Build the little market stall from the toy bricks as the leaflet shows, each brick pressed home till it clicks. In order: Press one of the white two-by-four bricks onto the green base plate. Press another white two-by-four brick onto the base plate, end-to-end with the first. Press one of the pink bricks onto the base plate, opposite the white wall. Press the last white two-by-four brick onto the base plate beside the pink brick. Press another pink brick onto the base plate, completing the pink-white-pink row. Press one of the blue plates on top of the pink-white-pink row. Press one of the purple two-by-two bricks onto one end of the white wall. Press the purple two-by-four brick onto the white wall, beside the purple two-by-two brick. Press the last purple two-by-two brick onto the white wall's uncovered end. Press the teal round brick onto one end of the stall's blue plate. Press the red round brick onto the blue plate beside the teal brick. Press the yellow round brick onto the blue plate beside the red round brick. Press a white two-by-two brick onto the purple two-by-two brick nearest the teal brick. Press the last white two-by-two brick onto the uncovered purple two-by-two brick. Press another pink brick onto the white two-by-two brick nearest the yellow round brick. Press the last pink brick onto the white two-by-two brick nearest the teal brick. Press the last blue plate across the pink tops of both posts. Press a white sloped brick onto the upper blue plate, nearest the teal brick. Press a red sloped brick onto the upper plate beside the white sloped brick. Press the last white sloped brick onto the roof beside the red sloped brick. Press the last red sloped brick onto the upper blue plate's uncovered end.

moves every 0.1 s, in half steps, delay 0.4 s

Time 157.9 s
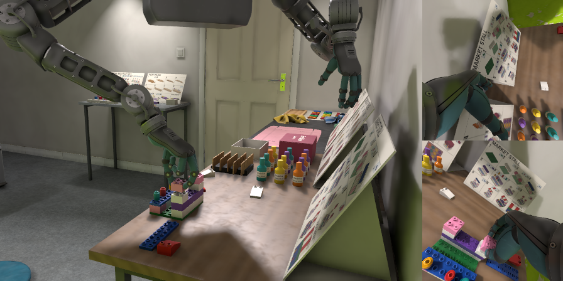C513 R481573456500600500592500461026t515527624i525567625m507567625r490544555e381480476 L587520501484588544470453583096t515512623i521394624m504394625r487393622e610481587

R500512503
R500510500499502498500
R499508498
hold
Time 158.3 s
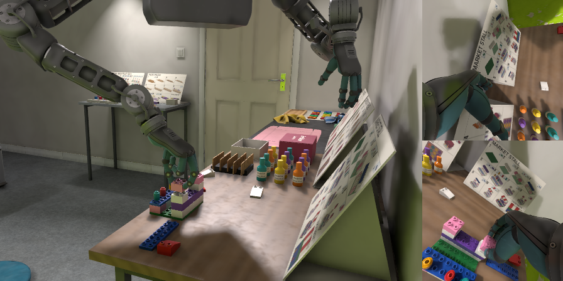C513 R481573456500600500592500461026t516526624i525567625m507567625r490544555e381480476 L587520501484588544470453583096t515512623i521394624m504394625r487393622e610481587

hold
hold
hold
R500510503
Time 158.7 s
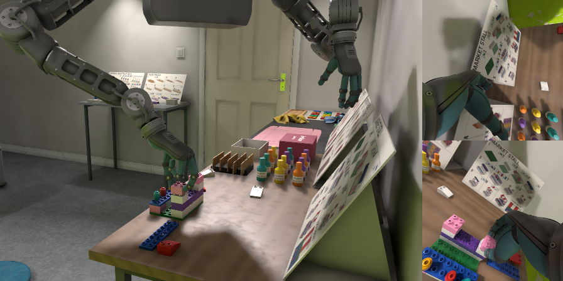C513 R481575456501600498591499459026t516526624i525567625m507567625r490544555e381481478 L587520501484588544470453583096t515512623i521394624m504394625r487393622e610481587

R498518504
R497524505
R497526505
R495524507t503534487i497484495m498484494
R495522507
R495512504
